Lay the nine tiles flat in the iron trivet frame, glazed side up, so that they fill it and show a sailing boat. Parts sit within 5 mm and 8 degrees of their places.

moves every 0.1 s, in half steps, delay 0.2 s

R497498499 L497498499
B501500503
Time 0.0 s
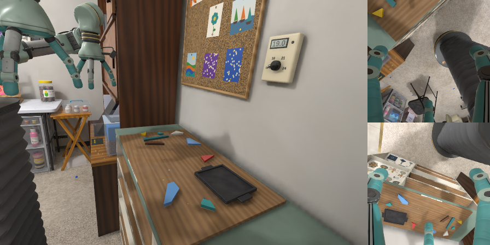C517 R426513339500600500467500594142t500418647i571541647m429541647e442476275 L414520424500600500533500406142t500582647i571459647m429459647e369478475

B505500511
B510500523
B515501536
B519502547
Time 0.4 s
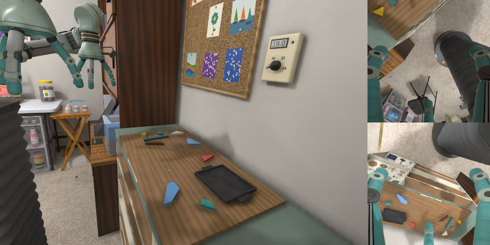C517 R426513340500600500465500594142t500418647i571541647m429541647e443477276 L413520425500600500535500406142t500582647i571459647m429459647e369478476

B523502557
B527502565
B530502573
B532503579
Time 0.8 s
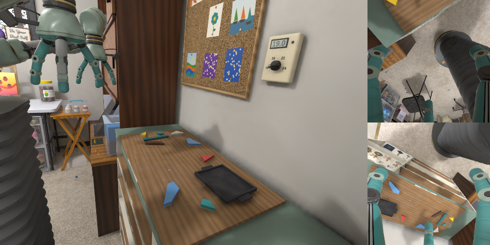C517 R434513357500600500453500588142t500418647i571541647m429541647e458477293 L409520439500600500547500412142t500582647i571459647m429459647e359478483

B534504584
B535504586
B535504586
B534503584
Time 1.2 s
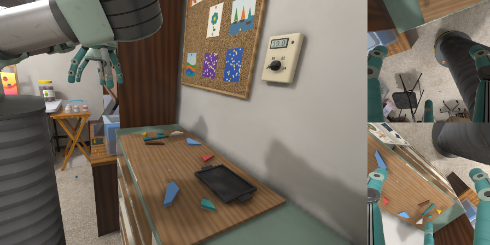C517 R441513385500600500434500575142t500418647i571541647m429541647e477477327 L399520460500600500565500424142t500582647i571459647m429459647e341478491

B533503581
B531503576
B528503569
B525502561
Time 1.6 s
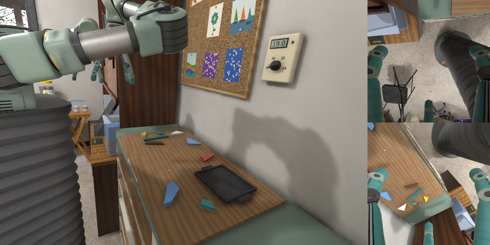C517 R441513417500600500419500558142t500418647i571541647m429541647e490476368 L383520479500600500581500441142t500582647i571459647m429459647e319478496

B521501551
B517501541
B512501529
B507500517
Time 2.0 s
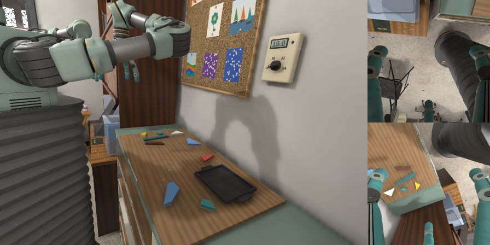C517 R437513438500600500410500544142t500418647i571541647m429541647e493476400 L369520491500600499589500455142t500582647i571459647m429459647e302478497

hold
hold
hold
hold
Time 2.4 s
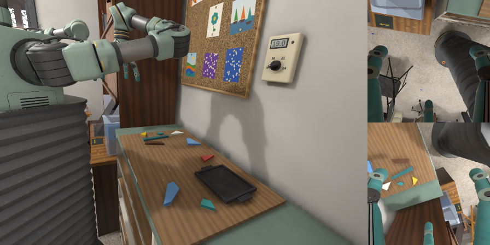C517 R435513443500600500409500540142t500418647i571541647m429541647e493476411 L365520493500600500591500459142t500582647i571459647m429459647e297478496

hold
hold
hold
hold
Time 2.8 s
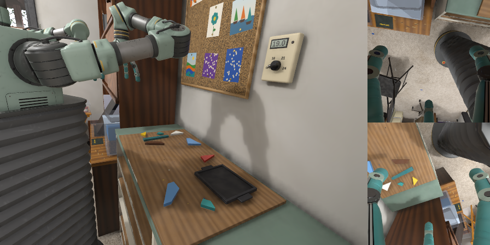C517 R436513443500600500409500541142t500418647i571541647m429541647e493476411 L366520493500600500591500459142t500582647i571459647m429459647e297478496

hold
R511504489500490500500t500507500i494496500m506496500
R525512482502480499500t500512500i490494500m510494500
R551526465502460499500t500511500i490494500m510494500
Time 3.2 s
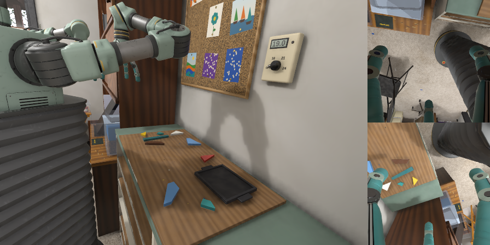C517 R436513443500600500409500540142t500418647i571541647m429541647e493477411 L366520493500600500591500459142t500582647i571459647m429459647e297478496

R572538448500442500500t500509499i491495499m509495499
R595552429500422500500t500506500i491495500m509495500
R609562417500410500500t500505500i490495500m510495500
R616566407500402500500t500506500i490494500m510494500
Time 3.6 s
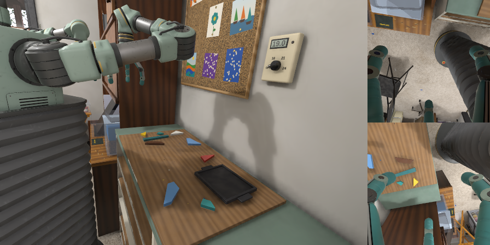C517 R443517438500600500402500520118t500432647i558533647m442533647e498479403 L365520493500600500591500459142t500582647i571459647m429459647e297478496

R619568404500398500500t500507500i490494500m510494500
R616570401499396498500t500508500i490494500m510494500
R613570400501396497500t500508500i490494500m510494500
R609570395501396497500t500508500i490494500m510494500
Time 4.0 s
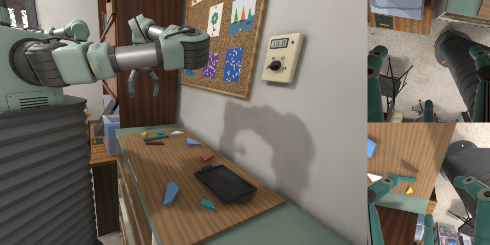C517 R461527425499600500405499470096t500440647i546527647m454527647e507486378 L366520492500600500591500459142t500582647i571459647m429459647e297478496

R609570393499396498500t500508500i490494500m510494500
R605570390499394498500t500509500i489494500m511494500
R605570388499394498500t500511500i489494500m511494500
R602570387499394498500t500512500i489494500m511494500
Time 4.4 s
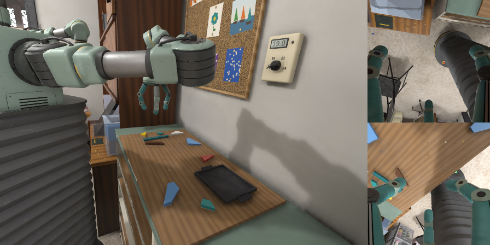C517 R479539409500600501434500425071t500450647i535520647m465520647e507496350 L366520492500600500591500459142t500582647i571459647m429459647e297478496

R599570384499394498500t500512500i495497500m505497500
R596570383499394498500t500512500i495497500m505497500e432536374
R595570379501396497500t500512500e427524385
R592570378501396497500t500502499i494497498m506497498e429512401
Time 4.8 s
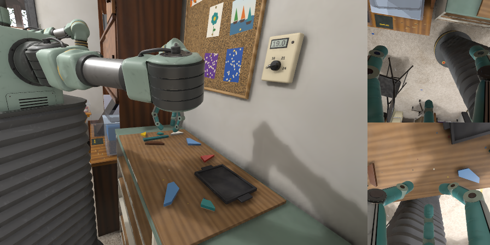C517 R497551390499600500491500400044t500466647i524514647m476514647e496506320 L366520492500600500591500459142t500582647i571459647m429459647e297478496

R591568374501396497500t500503500i499499500m501499500e432500415
R588568373499394498500t500503499i497498499m503498499e436496424
R584566373499396498500t500508499i494496498m506496498
R575562378499402498500t500501500i500501500m500501500
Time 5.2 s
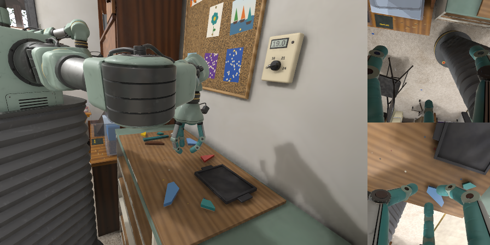C517 R511563371499600501544501410035t500472646i521512646m479512646e485508305 L366520492500600500591500459142t500582647i571459647m429459647e297478496

R566556388501412497500t500500501i503502501m497502501
R552546409501428497500t500499501e473490474
R538532432501446497500e483498485
R522518457499466498500
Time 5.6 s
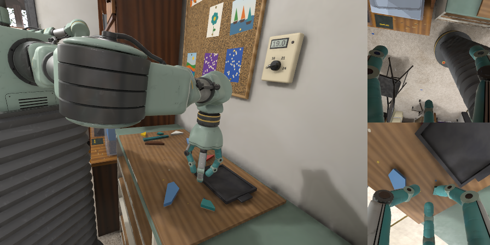C517 R521571355499600500578501438033t500474647i520512646m480512646e480506300 L366520492500600500591500459142t500582647i571459647m429459647e297478496

hold
hold
hold
R497498499
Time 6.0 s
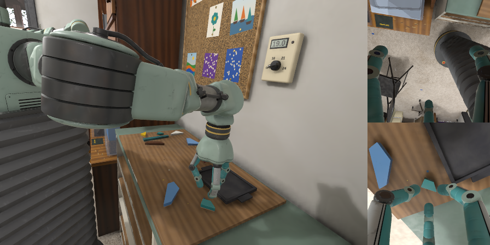C517 R526575348500600500589500454035t500475647i522513647m478513647e477506298 L366520492500600500591500459142t500582647i571459647m429459647e297478496

hold
R497502499
R496516500 L497498499
R496534500
R496548500
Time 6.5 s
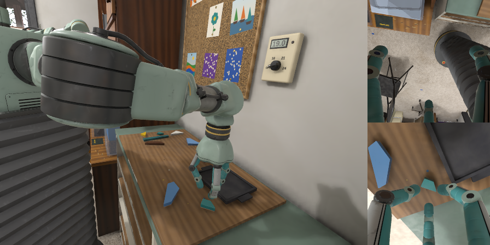C517 R526575348500600500589500454035t500475647i522513647m478513647e477506298 L366520492500600500591500459142t500582647i571459647m429459647e297478496

R496552500
R497546499e504520505
R497536499e504518505
R498522501e504514505
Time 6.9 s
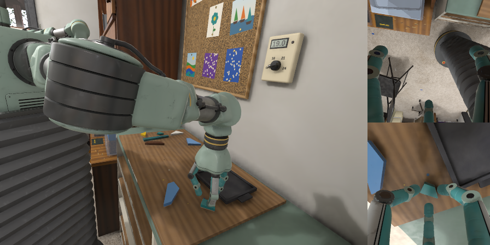C517 R525584348500600500589500454035t500475647i522513647m478513647e478508298 L366520493500600500591500459142t500582647i571459647m429459647e298478496

hold
hold
hold
hold
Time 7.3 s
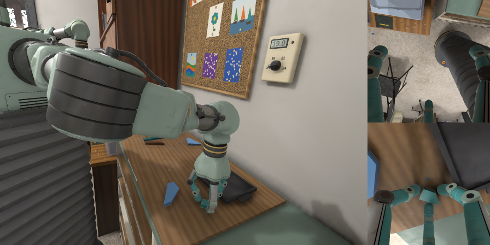C517 R525587348500600500589500454035t500475647i522513647m478513647e478510299 L366520492500600500591500459142t500582647i571459647m429459647e297478496

hold
hold
R495494498
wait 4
Rt500505500i496498500m504498500
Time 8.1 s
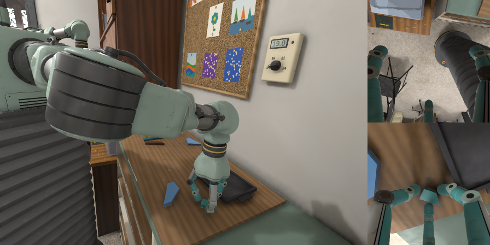C517 R525586348500600500589500454035t500475647i522513647m478513647e478510298 L366520493500600500591500459142t500582647i571459647m429459647e297478496

Ri495497500m504497500
Rt500505500m505497500
Rt500505500i495497500m505497500
Rt500505500i499499500m502499500
Rt500503499i496498498m504498498
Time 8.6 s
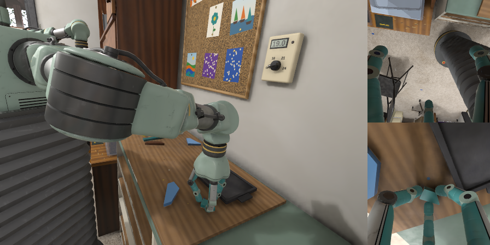C517 R525586348500600500589500454027t500479647i519511647m481511647e478509298 L366520493500600500591500459142t500582647i571459647m429459647e298478496

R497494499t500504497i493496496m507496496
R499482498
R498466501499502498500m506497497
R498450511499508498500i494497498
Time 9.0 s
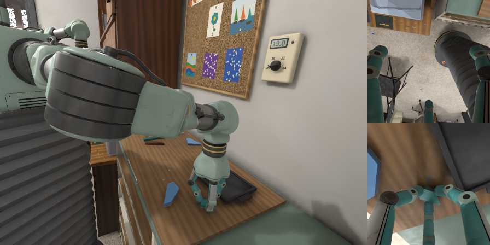C517 R525586348500600500589500454024t500481647i518510647m483510647e478509298 L366520493500600500591500459142t500582647i571459647m429459647e298478496

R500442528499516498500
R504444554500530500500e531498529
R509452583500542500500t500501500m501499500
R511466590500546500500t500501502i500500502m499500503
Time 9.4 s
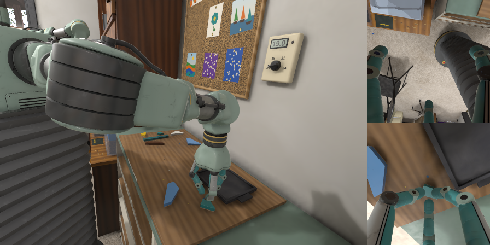C517 R525579350501600500587499450014t500484645i512507645m488507644e478507298 L366520492500600500591500459142t500582647i571459647m429459647e298478496

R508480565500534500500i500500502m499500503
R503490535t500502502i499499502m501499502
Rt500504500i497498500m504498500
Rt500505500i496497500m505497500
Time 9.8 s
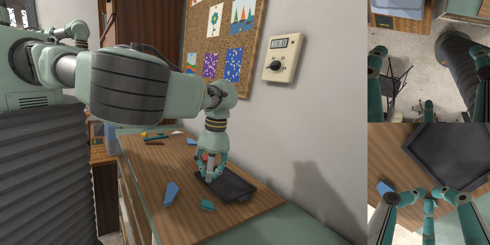C517 R527575363500600499574499432013t500485647i512507647m487507647e486507306 L366520493500600500591500459142t500582647i571459647m429459647e298478496

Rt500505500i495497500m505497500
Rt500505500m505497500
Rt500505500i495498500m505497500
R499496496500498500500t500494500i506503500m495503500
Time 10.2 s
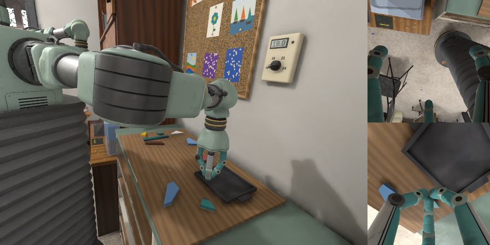C517 R527575363500600500573500432002t500491647i508504647m492504647e486508306 L366520492500600500591500459142t500582647i571459647m429459647e297478496

R495496483500492500500t500487499i513508499m487508499
R492496462500482500500i515508499m485509499
R489498438500470500500t500488500
R487498423500462500500
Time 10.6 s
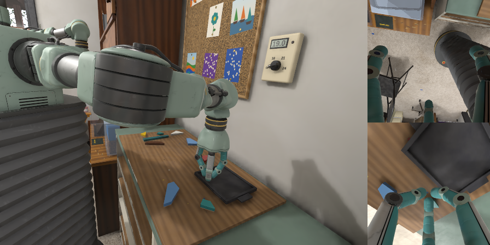C517 R527575362500600500574500433016t500484646i514508646m487508647e486507306 L366520493500600500591500459142t500582647i571459647m429459647e297478496

R487498423500462500500e459494460
R491496437500468500500m499500500e466496468
Re480500482
R496498480500490500500
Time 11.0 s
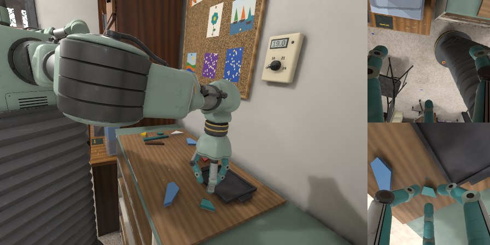C517 R525575350500600500586500450035t500475647i522512646m478513647e478506298 L366520492500600500591500459142t500582647i571459647m429459647e297478496

hold
hold
hold
hold
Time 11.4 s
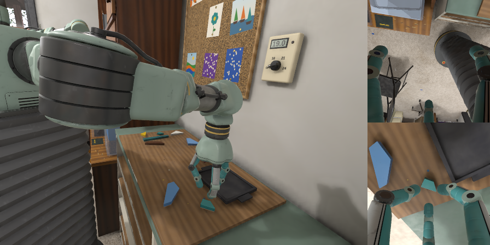C517 R525575348500600500589500454035t500475647i522512646m478513647e477506297 L366520493500600500591500459142t500582647i571459647m429459647e297478496

R496516500
R496534500
R496550500
R497554499
R497548499
